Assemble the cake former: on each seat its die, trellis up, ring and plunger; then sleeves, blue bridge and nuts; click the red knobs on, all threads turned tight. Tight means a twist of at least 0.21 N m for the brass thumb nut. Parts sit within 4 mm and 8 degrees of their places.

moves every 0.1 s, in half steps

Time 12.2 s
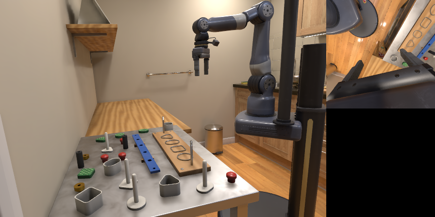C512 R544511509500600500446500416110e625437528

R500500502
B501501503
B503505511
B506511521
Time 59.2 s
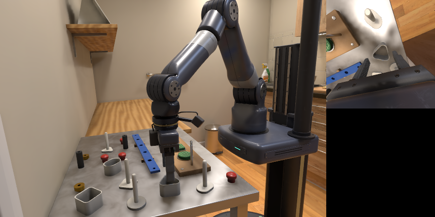C512 R495570379500600501511501401068e544459424

hold
hold
hold
hold
hold
R501498504
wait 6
R503510503
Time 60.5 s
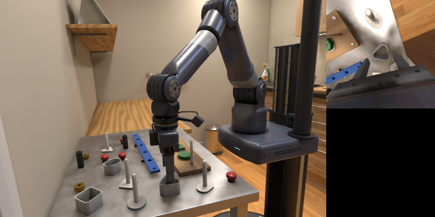C512 R495570379500600501511501401068e544459424

R503524503
R500536502
R500540502
R500532502
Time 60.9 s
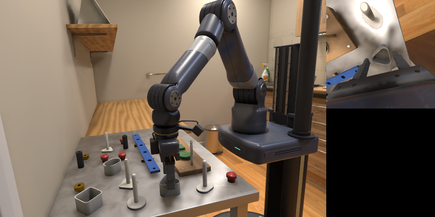C512 R495576379500600501511501401068e541463421

R500520502
hold
hold
hold
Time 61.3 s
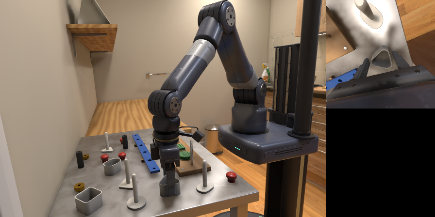C512 R495580379500600501511501401068e540464420

R500498502498500500460
R500498502498500500460
R503498503500500500460
R503498503500500500460
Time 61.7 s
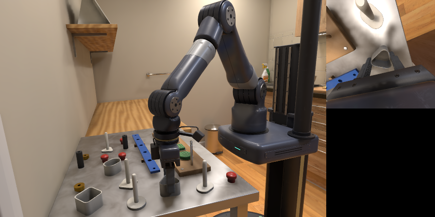C512 R495580379500600500511500401052e540464420

R500500502500500500490
R500500502500500500490
R500500502500500500490
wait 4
R500484502
R501470506
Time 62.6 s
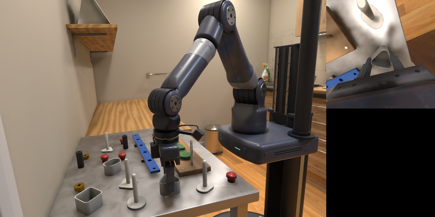C512 R495579379500600500511500401052e541463421

R501456522500502500500
R500452545500506500500
R500462576500510500500
R502480602500512500500
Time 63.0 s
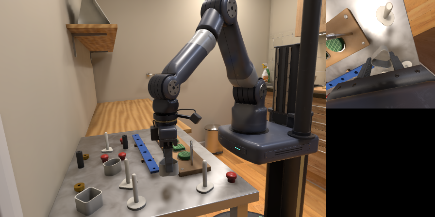C512 R495570391500600500506500400052e544456429

R501492615500512500500
R500494621500512500500
R501496625502512500500
R502496622502514500500
